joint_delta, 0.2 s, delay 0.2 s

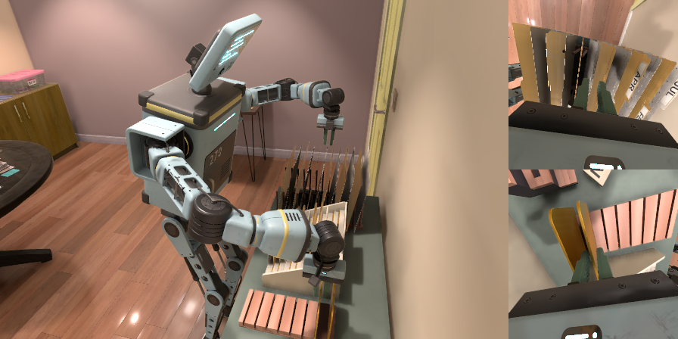R joints 95 41 -101 70 -89 75 -66, 552 -326 893, -4 0 -100, -99 -10 4, 15. L joints 94 65 -76 105 89 -98 -46, 437 373 1045, -4 0 -100, 100 9 -4, 17. Torso joints 495. Base. Camera 647 -995 1686, -34 80 -49, 93 36 -5

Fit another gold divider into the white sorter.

R502501500502501502501485 B500500500
